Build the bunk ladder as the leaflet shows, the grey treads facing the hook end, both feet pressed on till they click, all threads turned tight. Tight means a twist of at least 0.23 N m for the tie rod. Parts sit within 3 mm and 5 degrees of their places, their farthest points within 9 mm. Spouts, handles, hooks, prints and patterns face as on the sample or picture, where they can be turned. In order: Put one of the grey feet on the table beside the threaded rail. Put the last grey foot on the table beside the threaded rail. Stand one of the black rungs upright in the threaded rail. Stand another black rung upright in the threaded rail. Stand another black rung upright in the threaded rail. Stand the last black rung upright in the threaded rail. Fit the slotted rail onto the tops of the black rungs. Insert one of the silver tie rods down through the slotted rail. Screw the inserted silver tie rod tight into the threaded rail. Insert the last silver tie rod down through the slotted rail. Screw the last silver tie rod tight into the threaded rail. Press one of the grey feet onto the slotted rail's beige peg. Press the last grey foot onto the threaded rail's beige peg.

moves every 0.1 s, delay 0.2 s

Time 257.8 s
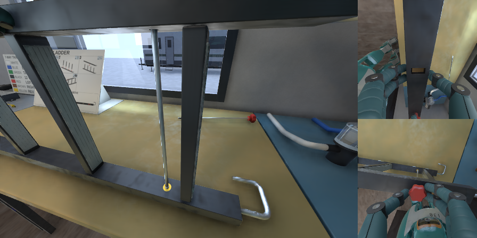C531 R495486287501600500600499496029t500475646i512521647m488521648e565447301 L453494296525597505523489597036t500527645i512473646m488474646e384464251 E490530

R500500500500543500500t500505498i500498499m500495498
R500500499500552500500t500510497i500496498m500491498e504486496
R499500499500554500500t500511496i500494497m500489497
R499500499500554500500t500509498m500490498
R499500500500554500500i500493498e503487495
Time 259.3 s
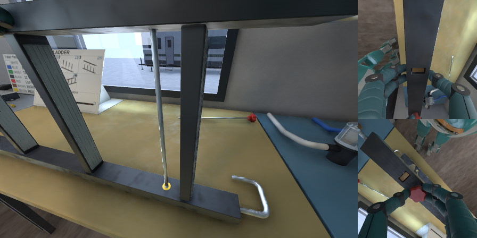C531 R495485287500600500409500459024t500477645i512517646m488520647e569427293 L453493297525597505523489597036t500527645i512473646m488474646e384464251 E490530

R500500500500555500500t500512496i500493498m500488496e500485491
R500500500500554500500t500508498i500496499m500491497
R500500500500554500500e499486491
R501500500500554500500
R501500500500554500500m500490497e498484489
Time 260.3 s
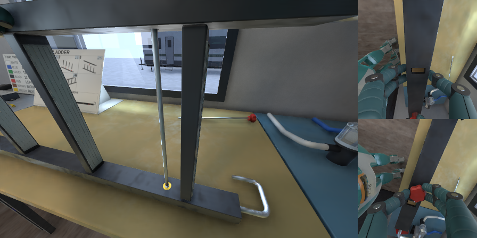C531 R495486287500600501505499600024t500478645i512518646m488520647e567411282 L453493296525597505523489597036t500527645i512473646m488474646e384464251 E490530

R501500498500554499500
R501500498500550500500t500509497i500494498m500490497e493485485
R500500498500532500500t500503499i500498499m500496499
R500500498t500499500i500501500m500501500
Rt500498500i500502500m500502500
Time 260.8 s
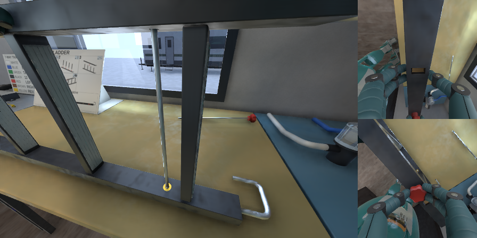C531 R495485287501600500584499554024t500478645i512517646m488520647e565404276 L453493296525597505524489597036t500526645i512473646m488474646e384464251 E490530

Rt500497500i500503500m500503500
Rt500496500i500504500m500504500
Rt500491500i500512500m500509500
Rt500494500i500513500
Ri500510500
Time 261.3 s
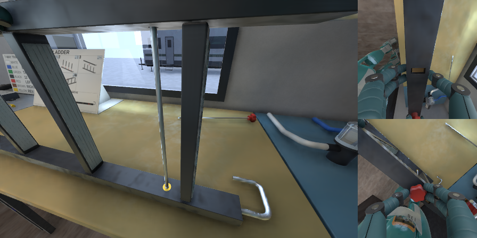C531 R495485287501600500586499550032t500473645i512522646m488524647e564404276 L453493296525597505524489597036t500526645i512473646m488474646e384464251 E490530

Ri500503500
R500500500500497500500
R500500500500478500500
R500500500500458500500i500499500
R501500501500449500500e506514514
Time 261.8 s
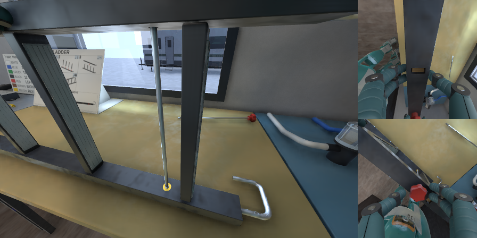C531 R495485287501600500583499555046t500468645i512532647m488531647e565405277 L453493296525597505524489597036t500526645i512473646m488474646e384464251 E490530

R500500501500448500500
R500499500500448501500e505512510
R500502500499447500500
R500500500500447500500
R500499500500447501500
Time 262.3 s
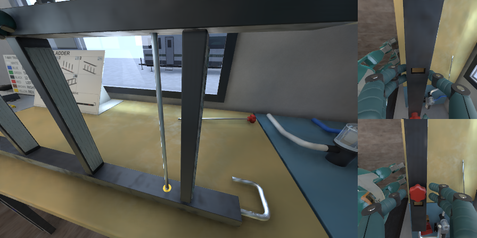C531 R495486287500600500503500600046t500468645i512531647m488531647e568414284 L453494297525597505523489597036t500527645i512473646m488474646e384464251 E490530

R501499500500447500500e503513509
R500500500500447500500 Li500529488
R499500499500447500500
R500501500500448500500e501513508
R501500500500448501500
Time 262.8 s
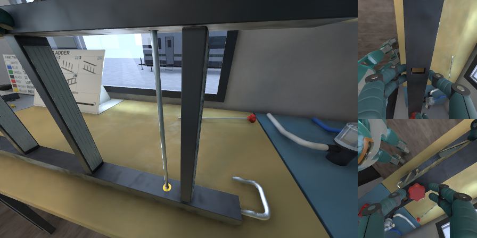C531 R495486287500600500418500557046t500468645i512531647m488531647e569422290 L453494296525597505523489597036t500527645i512473646m488474646e384464251 E490530

R500499500500447500500
R500500500501447500500e499512507
R500500500500448500500
R501500500500447500500
R500500500500447500500e499512506
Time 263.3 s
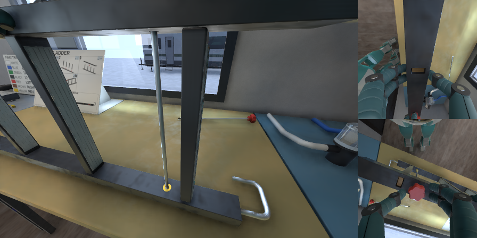C531 R495486287500600500407500463046t500468645i512531647m488531647e569429294 L453494296525597505523489597036t500527645i512473646m488474646e384464251 E490530

R500500500500447500500
R500500500500447500500
R500500500500447501500e499512505
R500500500500448501500
R500500500501448500500
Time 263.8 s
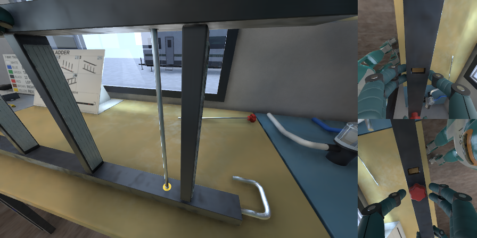C531 R495485287500600500481500402046t500468645i512531647m488531647e568436297 L453493296525597505523489597036t500527645i512473646m488474646e384464251 E490530

R500501500501451500500e497511504
R500500500500469500500
hold
hold
hold
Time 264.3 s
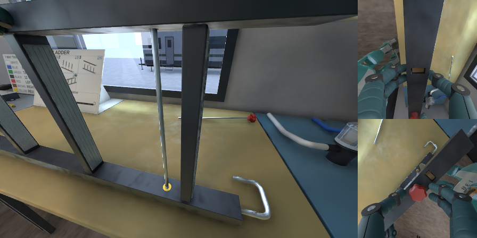C531 R495485287500600500553500415046t500468645i512531647m488531647e567441299 L453494296525597505523489597036t500527645i512473646m488474646e384464251 E490530

R500501500500502500500t500505500i500495500m500494499
R500502500500503500500
R500501500500503500500t500505500i500495500m500494500
R500500500500503500500t500505500i500495500m500495500
R500500500500504500500t500505500i500495500m500496500
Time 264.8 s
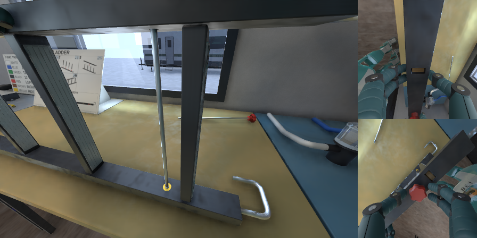C531 R495486287500600500552500415038t500472645i512527647m488527646e567441299 L453494296525597505523489597036t500527645i512473646m488474646e384464251 E490530

R500500500500504500500t500505500i500495500m500495500
R500500499500503500500t500505500i500495500m500495500
R500500499500506500500t500499500i500495500m500495500
R500500500500522500500t500501500i500499500m500499500
R500500500500538500500t500510497i500494498m500494498
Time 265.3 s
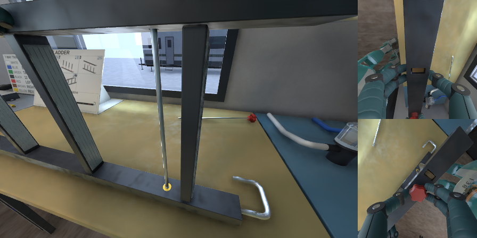C531 R495486287500600500546500411028t500477646i512522647m488522647e567440299 L453494296525597505523489597036t500527645i512473646m488474646e384464251 E490530

R500500500500545500500t500520492i500488495m500488495e503487495
R501500500500547500500t500526489i500483493m500483493
R500499499500547500500t500524489m500484494
R500499499499547500500i500482494
R500499499499547500500e502486494
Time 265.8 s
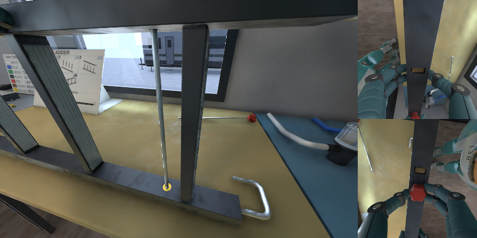C531 R495486287500600500475500403024t500479645i512520646m488519646e569435297 L453494296525597505523489597036t500527645i512473646m488474646e384464251 E490530

R500499499500547500500t500523490
R499499499500546500500
R499499499500543500500
R499499499500528500500
hold
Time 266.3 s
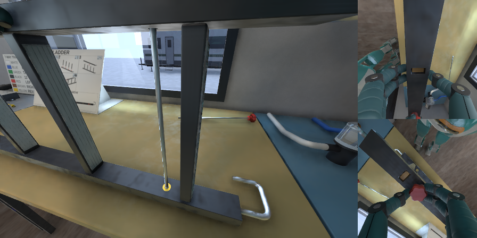C531 R495486287500600500410500457024t500479645i512520646m488519646e569429294 L453493296525597505524489597036t500527645i512473646m488474646e384464251 E490530

hold
hold
R499499500500511500500e500494497
R499499500500522500500
R499499500500525500500
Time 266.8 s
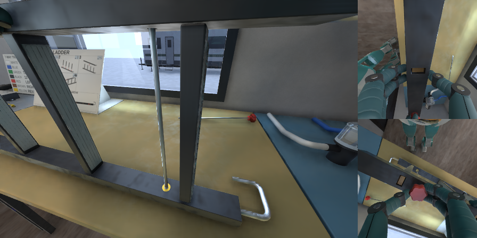C531 R495486287500600500403500474024t500479645i512520646m488519646e569427293 L453493296525597505524489597036t500527645i512473646m488474646e384464251 E490530

R499499500500525500500
R499499500500526500500
R499499500500525500500e499490494
R499499500500516500500
hold
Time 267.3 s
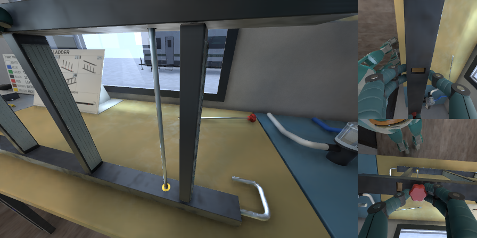C531 R495486287500600500401500517024t500479645i512520646m488519646e569425292 L453493296525597505524489597036t500527645i512473646m488474646e384464251 E490530

hold
R499499500500510500500
R499499500500521500500
R499499500500526500500
R499499500500526500500
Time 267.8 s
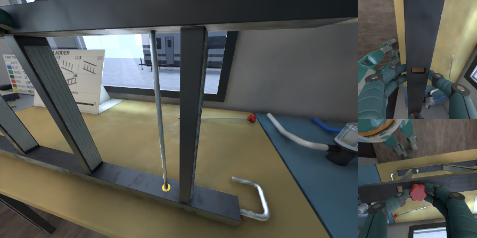C531 R495487287500600500409500541024t500479645i512520646m488519646e569422290 L453494296525597505524489597036t500527645i512473646m488474646e384464250 E490530

R499499500500526500500
R499499500500524500500
R499499500500516500500
hold
hold
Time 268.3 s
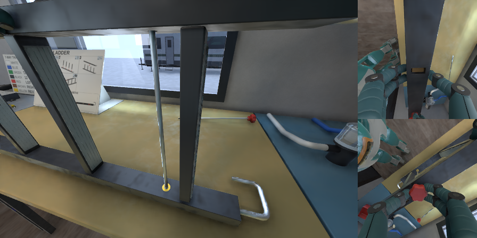C531 R495487287500600500436500577024t500479645i512520646m488519646e569420288 L453494297525597505524489597036t500527645i512473646m488474646e384464251 E490530

R499499501500510500500t500527488i500479492m500482494e499494496
R499499501500521500500t500531484i500475489m500479491
R499499500500526500500t500532483m500478491
R499499500500526500500i500474489
R499499500500526500500
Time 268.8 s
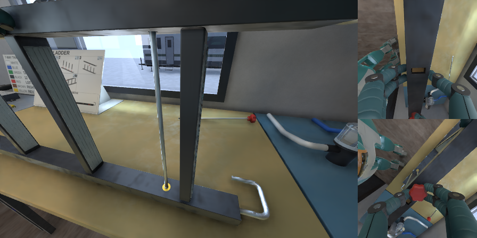C531 R495487287501600500456500590023t500479645i512520646m488519646e569417287 L453494297525597505523489597036t500527645i512474646m488474646e384464250 E490530

R499499500500524500500
R499499500500515500500
R499499500500506500500
hold
hold
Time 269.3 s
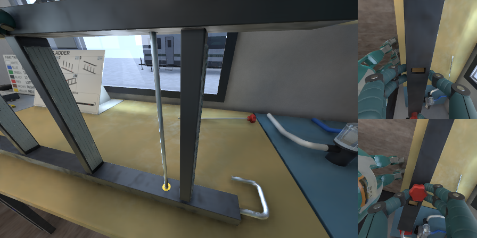C531 R495487287501600500492500600023t500479645i512520646m488519646e568415285 L453494297525597505523489597036t500527645i512474646m488474646e384464250 E490530

R499499500500510500500e498493495
R499499500500521500500
R499499500500526500500
R499499500500527500500
R499499500500527500500
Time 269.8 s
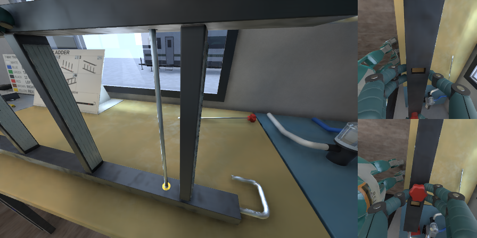C531 R495486287501600501513499599023t500479645i512520646m488519646e567411283 L453493297525597505523489597036t500527645i512474646m488474646e384464251 E490530

R500499501500525500500
R500499501500515500500
hold
hold
R500499500500508501500
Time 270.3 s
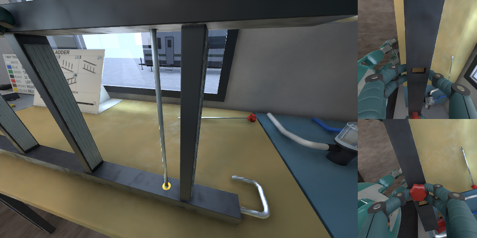C531 R495486287501600501549499587023t500479645i512520646m488519646e566409281 L453493297525597505523489597036t500527645i512474646m488474646e384464251 E490530

R500499500500515501500
R500499500500518500500e497492493
R500499500500517500500
R500499500500511500500
R500500500
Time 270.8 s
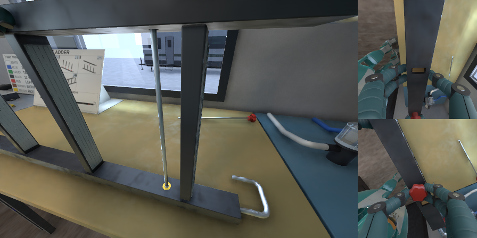C531 R495486287501600501563499577023t500479645i512520646m488519646e566408279 L453494297525597505523489597036t500527645i512474646m488474646e384464250 E490530

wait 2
Rt500517493i500486495m500489496
Rt500499500i500499500m500499500
Rt500499500i500501500m500501500
Rt500498500i500503500m500503500
Rt500498500i500504500m500504500
Rt500493500i500508500m500509500
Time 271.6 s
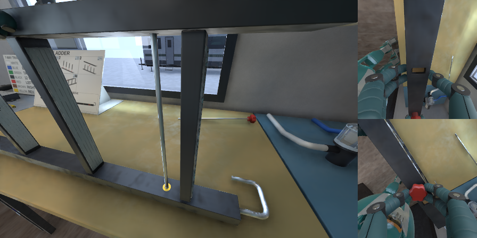C531 R495487287501600501570499571027t500476645i512522646m488520646e566408278 L453494297525597505523489597036t500527645i512474646m488474646e384465250 E490530

Rt500491500i500508500m500509500
Rt500493500i500506500
Rt500497500
hold
R500494499
